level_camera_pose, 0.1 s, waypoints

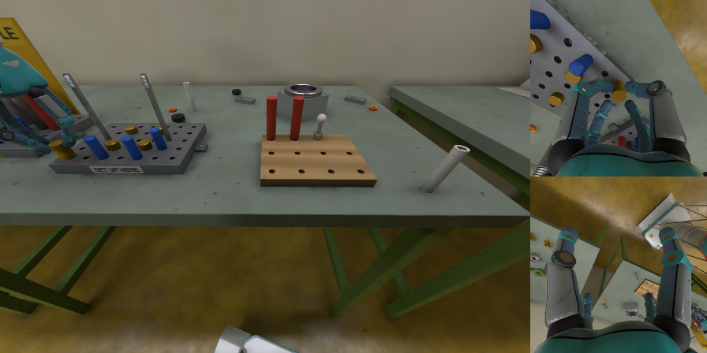R 491 -167 5, 1 100 -1, -95 1 31, 126, tips 0 -73 123, 72 0 123, 0 72 123, -72 0 123. L -356 151 264, 0 100 0, -2 0 -100, 29, tips 0 20 123, 20 0 123, 0 -22 123, -22 0 123. Base. Camera 1029, 0 66 75, 100 0 0
R623458251501600499405501531126t500500500i500500500m500500500r500500500 L411538316500600500498500400029t500500500i500500500m500500500r500500500 B500500500

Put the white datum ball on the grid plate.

R623458251500600500405500531126 L411527316501600500499500400034t500503500i504500500m500497499r498500500 B501500500
